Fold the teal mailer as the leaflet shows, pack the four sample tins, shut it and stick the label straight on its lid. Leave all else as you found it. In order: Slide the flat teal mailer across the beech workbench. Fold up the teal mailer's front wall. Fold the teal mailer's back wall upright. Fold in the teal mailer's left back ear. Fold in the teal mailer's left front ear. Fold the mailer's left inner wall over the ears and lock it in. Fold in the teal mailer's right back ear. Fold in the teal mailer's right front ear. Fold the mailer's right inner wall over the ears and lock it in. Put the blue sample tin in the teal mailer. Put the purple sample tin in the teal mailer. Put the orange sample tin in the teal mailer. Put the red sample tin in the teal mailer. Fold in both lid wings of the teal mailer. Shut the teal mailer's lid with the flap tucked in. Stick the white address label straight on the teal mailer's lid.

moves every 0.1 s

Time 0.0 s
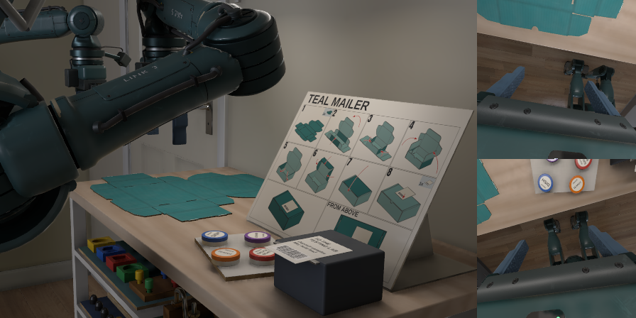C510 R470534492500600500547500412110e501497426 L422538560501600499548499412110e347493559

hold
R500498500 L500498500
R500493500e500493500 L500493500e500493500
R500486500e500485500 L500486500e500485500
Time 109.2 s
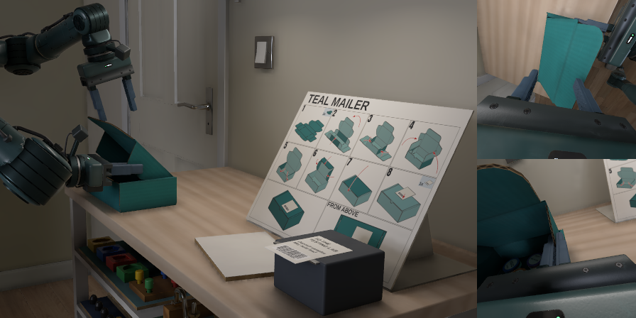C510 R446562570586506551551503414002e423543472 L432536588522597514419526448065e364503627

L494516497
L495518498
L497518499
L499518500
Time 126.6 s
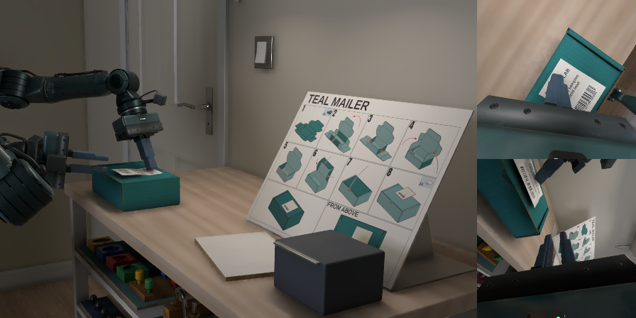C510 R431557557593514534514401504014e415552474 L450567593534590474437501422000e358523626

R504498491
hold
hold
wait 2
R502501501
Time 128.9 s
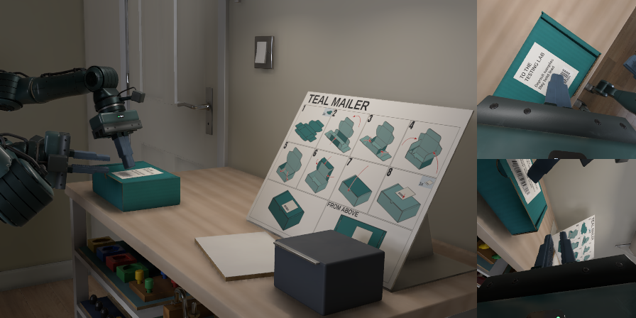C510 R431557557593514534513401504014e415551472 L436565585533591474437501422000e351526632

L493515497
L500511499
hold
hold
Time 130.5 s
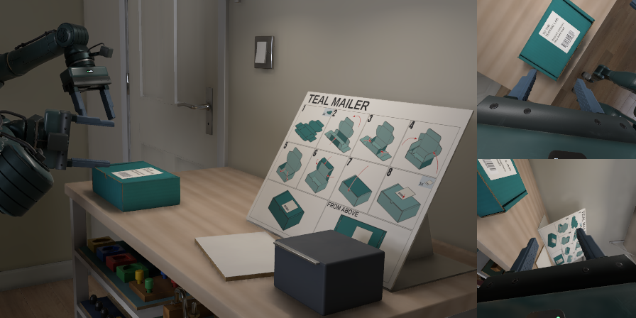C510 R436545545593514534513401504070e419544460 L416540608533591474437500422070e331515649

hold
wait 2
R499500500
hold
hold
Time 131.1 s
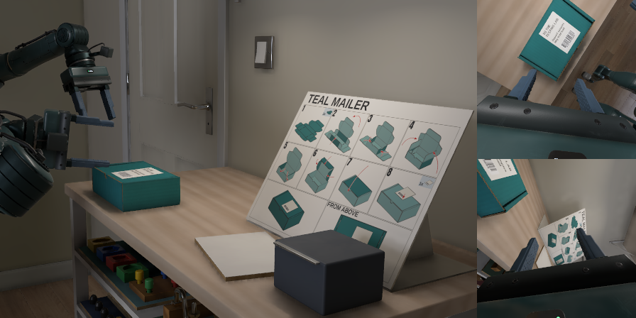C510 R436545545593514534513401504070e419544460 L416540608533591474437500422070e332515649

hold
hold
hold
hold
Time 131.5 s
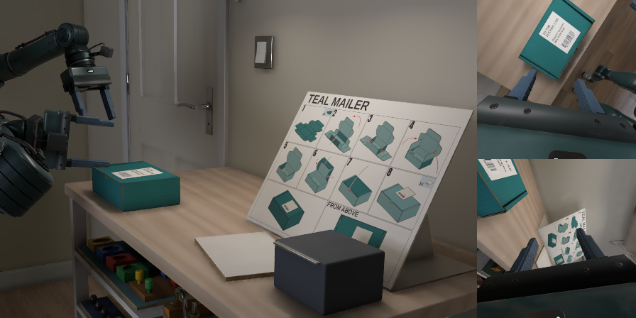C510 R436545545593514534513401504070e419544460 L416540608533591474437500422070e332515649

hold
hold
hold
hold
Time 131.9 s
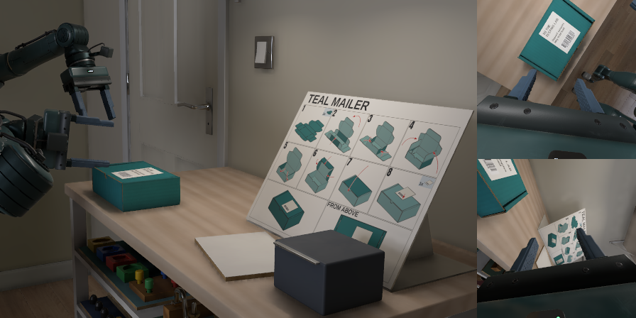C510 R436545545593514534513401504070e419544460 L416540608533591474437500422070e332515649

done
